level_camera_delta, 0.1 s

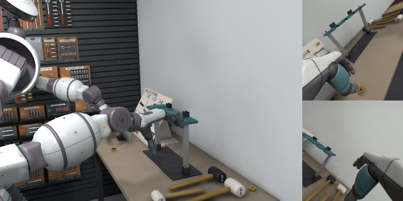R 40 392 1125, 46 82 34, 66 -57 49, 119, tips 21 -14 152, 30 130 154, 6 130 155. L -239 575 1765, 0 100 1, -99 0 12, 33, tips 21 -31 154, 30 -84 155, 6 -84 155. Base. Camera 693, -1 22 98, 100 4 0

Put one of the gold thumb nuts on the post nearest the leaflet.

R500500500500500500500i500500500m500500500 L494533513500503500501t500500500i500500500m500500500 B500500500
